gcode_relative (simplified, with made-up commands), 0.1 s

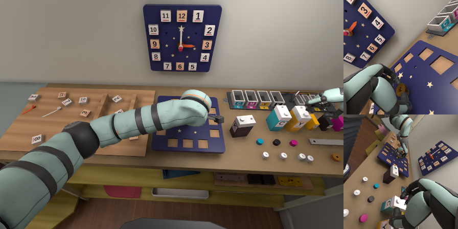R 467 -413 154, 0 0 -100, 41 91 0, 13, tips 14 22 91, 15 57 91, 5 37 62. L 505 -38 62, 1 0 -100, -100 -10 -1, 11, tips 14 -23 90, 15 -55 92, 5 -38 53. Base. Head 3 44. Camera 151 2 541, 61 4 -79, 5 -100 -1

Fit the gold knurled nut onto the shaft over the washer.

T1 G91 G1 X0.0 Y0.0 Z0.0 A0.0 B0.0 C0.0 S12.7
T2 G91 G1 X0.1 Y0.0 Z-1.2 A0.0 B0.0 C0.0 S0.0
